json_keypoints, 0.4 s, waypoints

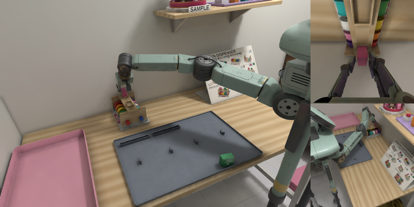R 882 456 160, 57 -3 -82, 6 100 0, 37. Base. Camera -145 722 668, 79 -35 -51, -44 -89 -7
{"arm": {"points": [812.8, 460.4, 258.4, 879.7, 428.2, 160.0, 883.3, 484.6, 160.2]}, "base": [0.0, 0.0, 0.000]}

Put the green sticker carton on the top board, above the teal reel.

{"arm": {"points": [767.4, 451.6, 297.5, 825.8, 406.7, 197.5, 839.2, 469.8, 197.8]}, "base": [0.0, -0.2, 0.000]}
